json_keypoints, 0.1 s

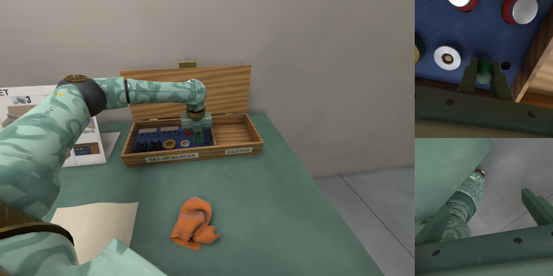R 298 -285 1107, 0 0 -100, 0 -100 0, 110. L 547 270 911, -1 -1 -100, 54 -84 0, 20. Base. Head 26 43. Camera 154 36 1345, 66 32 -68, 43 -90 0
{"right": {"points": [297.8, -285.2, 1227.3, 297.7, -220.2, 1107.3, 297.6, -350.2, 1107.3]}, "left": {"points": [548.3, 271.1, 1030.9, 558.0, 253.6, 910.9, 536.3, 287.1, 910.9]}, "base": [0.0, 0.0, 0.000], "head": [0.449, 0.750]}

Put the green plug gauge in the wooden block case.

{"right": {"points": [297.6, -285.2, 1227.3, 297.5, -220.2, 1107.3, 297.5, -350.2, 1107.3]}, "left": {"points": [547.8, 271.2, 1029.9, 552.2, 262.0, 909.9, 541.2, 279.0, 909.9]}, "base": [0.1, -0.1, 0.000], "head": [0.446, 0.749]}
